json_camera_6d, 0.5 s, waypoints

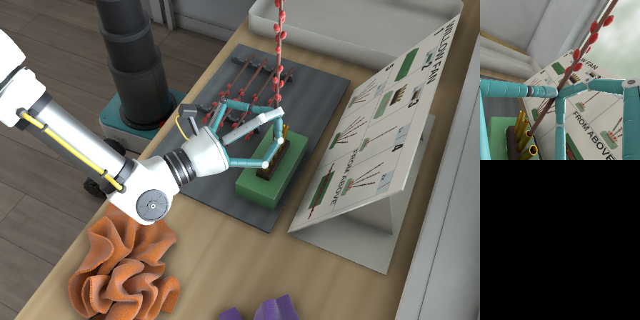R 86 -90 793, 85 -46 26, 53 67 -52, 2, tips 0 -10 166, 4 3 168, -5 3 167. Camera 788, -2 -58 -81
{"arm": {"position": [0.086, -0.090, 0.793], "rotation": [-0.067, -0.577, -0.814, 0.527, 0.672, -0.520], "gripper": 0.002, "thumb": [0.000, -0.010, 0.166], "index": [0.004, 0.003, 0.168], "middle": [-0.005, 0.003, 0.167]}}

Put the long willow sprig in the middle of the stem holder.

{"arm": {"position": [0.087, -0.077, 0.812], "rotation": [-0.066, -0.577, -0.814, 0.527, 0.673, -0.519], "gripper": 0.000, "thumb": [0.000, -0.008, 0.165], "index": [0.000, 0.000, 0.165], "middle": [-0.001, 0.000, 0.164]}}
